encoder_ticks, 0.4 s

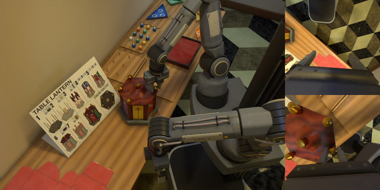R joints -7 12 -1 127 -28 48 -78, 336 -207 1005, 0 -1 -100, -97 -25 0, 30. L joints -10 15 -2 96 -20 73 15, 435 222 1124, 0 0 -100, 0 100 0, 110. Torso joints 574. Base. Camera 556 573 1987, -12 -60 -79, -98 20 0
1965,2180,2038,3489,1733,2589,1157,30,1934,2216,2028,3141,1818,2881,2218,110,574,0,0,2048

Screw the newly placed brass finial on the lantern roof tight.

2036,2181,2113,3486,1721,2596,601,30,1933,2216,2028,3141,1817,2881,2218,110,574,0,0,2048
